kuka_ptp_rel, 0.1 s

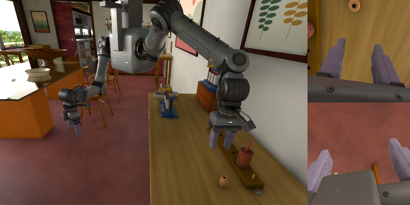R joints 21 -10 -40 84 21 -108 20, 461 42 784, 0 0 -100, 0 -100 0, 94. L joints 130 40 107 84 47 34 4, 220 759 950, -1 0 -100, 73 -69 0, 44. Torso joints 375. Base. Camera 722 890 1303, -68 -62 -40, -69 73 4

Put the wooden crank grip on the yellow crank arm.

L: PTP_REL {A1 -3.50, A2 3.04, A3 2.41, A4 -5.32, A5 1.26, A6 0.05, A7 -5.43}
